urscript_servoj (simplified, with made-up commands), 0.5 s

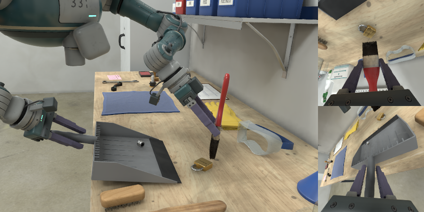R joints -39 24 -6 129 -116 63 -13, 152 -48 83, 18 78 -60, 37 -61 -69, 30. L joints 63 28 -93 99 22 -87 103, 440 149 122, 61 27 -74, -40 92 0, 50. Torso joints 727. Camera 680 -494 399, -51 80 -32, 84 55 3
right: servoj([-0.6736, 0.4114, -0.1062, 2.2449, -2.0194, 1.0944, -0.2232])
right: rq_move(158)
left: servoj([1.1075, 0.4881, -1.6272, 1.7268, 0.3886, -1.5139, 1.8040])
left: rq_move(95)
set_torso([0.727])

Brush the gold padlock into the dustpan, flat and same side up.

right: servoj([-0.5894, 0.5114, -0.0558, 2.1377, -1.8134, 1.1581, -0.3620])
right: rq_move(255)
left: servoj([1.1007, 0.2647, -1.4889, 1.3575, 0.5120, -1.7363, 2.0007])
left: rq_move(125)
